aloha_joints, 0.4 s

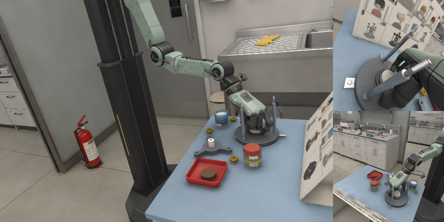R joints 7 14 73 -8 -50 14, 679 -80 25, 2 0 -100, 95 -31 2, 27, tips 22 25 129, 22 88 130, 8 54 76, -13 51 67. Torso joints 826. Base. Camera 1067 -914 562, -65 65 -40, 75 64 -19
[0.127, 0.247, 1.277, -0.145, -0.868, 0.242, 0.24, 0.022, 0.025, 0.129, 0.022, 0.088, 0.130, 0.008, 0.054, 0.076, -0.013, 0.051, 0.067, 0.826, 0.000, 0.000, 0.000]

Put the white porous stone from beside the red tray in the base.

[0.126, 0.248, 1.260, -0.148, -0.852, 0.246, 0.25, 0.022, 0.024, 0.129, 0.022, 0.089, 0.130, 0.008, 0.055, 0.076, -0.013, 0.051, 0.067, 0.826, 0.000, 0.000, 0.000]
